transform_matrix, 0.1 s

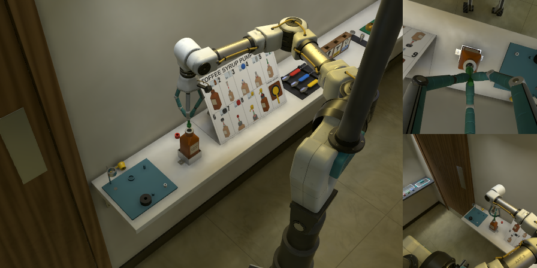R 568 -113 230, 0 1 -100, 42 91 1, 4, tips 0 -7 198, 8 5 199, -8 5 199. Base. Camera -192 815 1410, 41 -55 -73, -79 -61 1
matrix: -0.909 0.416 0.000 0.568 0.416 0.909 0.007 -0.113 0.003 0.006 -1.000 0.230; gripper: 0.004; thumb: 0.000 -0.007 0.198; index: 0.008 0.005 0.199; middle: -0.008 0.005 0.199
base: 0.000 0.000 0.000

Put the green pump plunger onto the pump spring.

matrix: -0.909 0.415 0.035 0.566 0.416 0.908 0.047 -0.114 -0.013 0.057 -0.998 0.218; gripper: 0.013; thumb: 0.000 0.008 0.192; index: -0.014 -0.007 0.189; middle: 0.013 -0.007 0.189
